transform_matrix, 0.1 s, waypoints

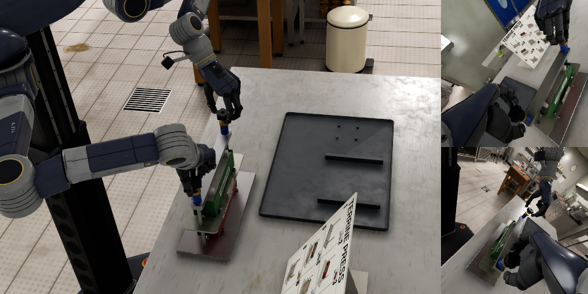R 449 -97 245, 0 0 -100, -30 95 0, 44, tips 15 17 125, 24 76 125, 7 76 125, -10 40 66, -21 39 59. L 378 160 244, 0 -1 -100, -98 21 0, 44, tips 15 -17 124, 24 -76 125, 6 -76 126, -10 -40 66, -21 -39 60. Base. Camera 1066 -862 1151, -44 63 -64, 86 50 -10
right matrix: -0.955 -0.297 -0.001 0.449 -0.297 0.955 -0.004 -0.097 0.002 -0.004 -1.000 0.245; gripper: 0.044; thumb: 0.015 0.017 0.125; index: 0.024 0.076 0.125; middle: 0.007 0.076 0.125; ring: -0.010 0.040 0.066; little: -0.021 0.039 0.059
left matrix: -0.215 -0.977 -0.004 0.378 -0.977 0.215 -0.005 0.160 0.006 0.002 -1.000 0.244; gripper: 0.044; thumb: 0.015 -0.017 0.124; index: 0.024 -0.076 0.125; middle: 0.006 -0.076 0.126; ring: -0.010 -0.040 0.066; little: -0.021 -0.039 0.060
base: 0.000 0.000 0.000

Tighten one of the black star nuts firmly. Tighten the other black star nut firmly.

right matrix: -0.611 -0.792 -0.003 0.450 -0.792 0.611 -0.001 -0.097 0.002 0.002 -1.000 0.244; gripper: 0.045; index: 0.025 0.075 0.125; ring: -0.010 0.040 0.064
left matrix: 0.394 -0.919 -0.001 0.379 -0.919 -0.394 0.002 0.161 -0.002 0.000 -1.000 0.244; gripper: 0.045; thumb: 0.014 -0.017 0.124; middle: 0.006 -0.077 0.125; little: -0.021 -0.039 0.059
base: 0.000 0.000 0.001
